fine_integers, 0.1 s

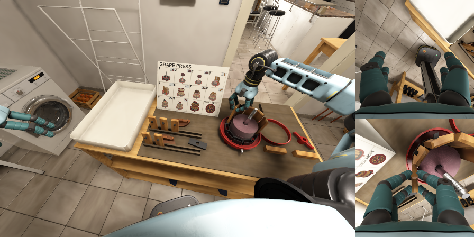R 449 -406 1039, -2 1 -100, -89 -46 1, 6, tips 19 -12 130, 19 11 131, -19 12 131, -19 -11 131. L 401 380 1151, 0 0 -100, 27 -96 0, 112, tips 19 66 131, 19 -66 131, -19 -66 131, -19 66 131. Base. Camera 126 -19 1462, 60 -15 -79, -25 -97 0
44892,-40572,103867,-26827,16304,317,622,1860,-1175,13026,1857,1067,13062,-1857,1183,13056,-1857,-1083,13073,40124,37981,115124,31116,4245,76,11170,1856,6610,13104,1857,-6609,13104,-1857,-6609,13104,-1857,6613,13102,0,0,0

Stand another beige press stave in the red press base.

44873,-40544,101788,-26810,16296,322,0,1861,-74,12591,1857,-775,12105,-1857,-504,12263,-1857,592,12276,40111,38011,115114,31113,4242,74,11170,1856,6610,13104,1857,-6609,13104,-1857,-6609,13104,-1857,6613,13102,8,12,3
